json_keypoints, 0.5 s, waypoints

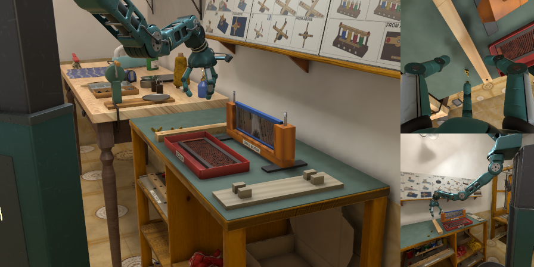R 681 14 146, 0 0 -100, -99 16 0, 75, tips 0 -46 152, 40 23 152, -40 23 152. Base. Camera -702 -752 481, 83 47 -29, 48 -87 -3
{"arm": {"points": [680.4, 14.0, 265.9, 727.9, 6.3, 146.0, 633.8, 22.0, 145.7], "thumb": [0.0, -46.3, 152.4], "index": [39.8, 23.0, 152.2], "middle": [-39.6, 22.9, 152.3]}, "base": [0.0, 0.0, 0.000]}

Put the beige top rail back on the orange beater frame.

{"arm": {"points": [680.3, 14.0, 169.9, 728.2, 6.3, 50.1, 633.5, 22.1, 49.7], "thumb": [0.0, -45.8, 152.4], "index": [40.3, 22.8, 152.2], "middle": [-40.2, 22.7, 152.3]}, "base": [0.1, 0.0, 0.000]}
